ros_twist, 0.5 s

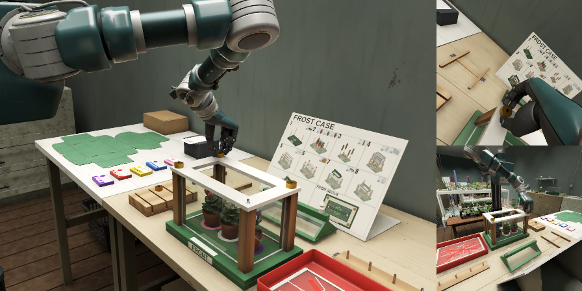R 534 -45 213, 1 0 -100, 100 7 1, 18, tips 16 31 124, 24 64 125, 6 65 125, -9 40 59, -21 40 53. Base. Camera -139 -849 565, 61 73 -30, 77 -64 1

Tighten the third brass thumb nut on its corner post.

twist: {linear: {x: 0.002, y: 0.001, z: -0.001}, angular: {x: 0.02, y: 0.00, z: -1.98}}
gripper: {position: 0.002}
thumb: {thumb_x: 0.001, thumb_y: 0.015, thumb_z: -0.006}
index: {index_x: 0.000, index_y: -0.008, index_z: -0.001}
middle: {middle_x: 0.000, middle_y: -0.006, middle_z: -0.002}
ring: {ring_x: -0.002, ring_y: 0.001, ring_z: -0.003}
little: {little_x: 0.000, little_y: 0.002, little_z: -0.004}
cmd_vel: {linear: {x: 0.000, y: 0.000}, angular: {z: 0.000}}
